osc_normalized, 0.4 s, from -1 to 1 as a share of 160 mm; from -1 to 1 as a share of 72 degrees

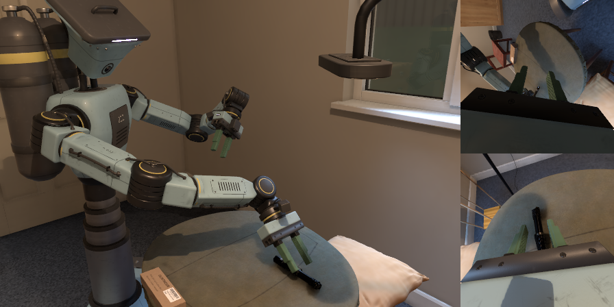R 670 -314 44, 51 -52 -69, -71 -70 0, 40. L 418 47 218, -23 -66 -71, 51 55 -67, 40. Camera 609 -1131 610, -12 94 -32, 99 12 -3

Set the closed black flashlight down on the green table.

[-0.179, 0.181, 0.363, 0.000, 0.000, 0.000, 0.27, 0.000, 0.000, 0.000, 0.000, 0.000, 0.000, 0.28]
